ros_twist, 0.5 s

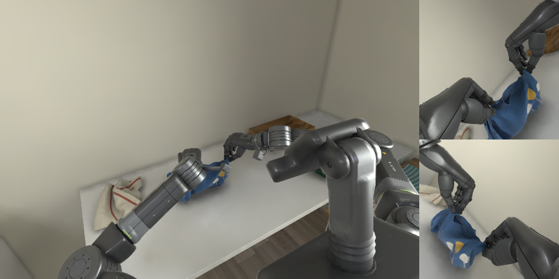R 618 -79 153, 39 22 -89, 78 44 45, 0, tips 14 36 125, 21 51 126, 3 51 127, -13 47 121, -28 49 110. L 616 53 153, 42 -18 -89, -82 35 -45, 0, tips 15 -39 125, 21 -54 127, 3 -53 126, -12 -47 122, -28 -49 110. Base. Camera -15 298 675, 77 -37 -51, -46 -89 -5

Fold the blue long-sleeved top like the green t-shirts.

right_twist: {linear: {x: -0.100, y: -0.003, z: -0.092}, angular: {x: -0.05, y: 0.11, z: -0.01}}
right_gripper: {position: 0.001}
right_thumb: {thumb_x: 0.000, thumb_y: 0.000, thumb_z: 0.000}
right_index: {index_x: 0.000, index_y: 0.000, index_z: 0.000}
right_middle: {middle_x: 0.000, middle_y: 0.000, middle_z: 0.000}
right_ring: {ring_x: 0.000, ring_y: 0.000, ring_z: 0.000}
right_little: {little_x: 0.000, little_y: 0.000, little_z: 0.000}
left_twist: {linear: {x: -0.101, y: -0.003, z: -0.091}, angular: {x: 0.05, y: 0.10, z: 0.00}}
left_gripper: {position: 0.000}
left_thumb: {thumb_x: 0.000, thumb_y: 0.000, thumb_z: 0.000}
left_index: {index_x: 0.000, index_y: 0.000, index_z: 0.000}
left_middle: {middle_x: 0.000, middle_y: 0.000, middle_z: 0.000}
left_ring: {ring_x: 0.000, ring_y: 0.000, ring_z: 0.000}
left_little: {little_x: 0.000, little_y: 0.000, little_z: 0.000}
cmd_vel: {linear: {x: 0.000, y: 0.000}, angular: {z: 0.000}}
